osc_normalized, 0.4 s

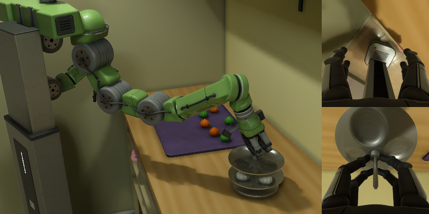R 352 -739 981, 35 -14 -93, 37 93 0, 18, tips 19 -18 147, 18 17 146, -18 8 144, -18 -9 144. L 344 193 901, 0 0 -100, 31 -95 0, 126, tips 18 74 147, 18 -74 147, -18 -74 147, -18 74 147. Base. Camera -632 -1531 1663, 55 74 -38, 78 -62 -6

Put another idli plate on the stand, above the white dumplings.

[0.001, 0.000, -0.021, 0.000, 0.000, 0.000, 0.72, 0.000, -0.044, 0.012, 0.000, 0.066, 0.023, 0.000, 0.007, 0.000, 0.000, 0.000, 0.000, 0.000, 0.000, 0.000, 0.000, 0.000, 0.000, -1.00, 0.000, 0.000, 0.000, 0.000, 0.000, 0.000, 0.000, 0.000, 0.000, 0.000, 0.000, 0.000, 0.000, 0.000, 0.000]
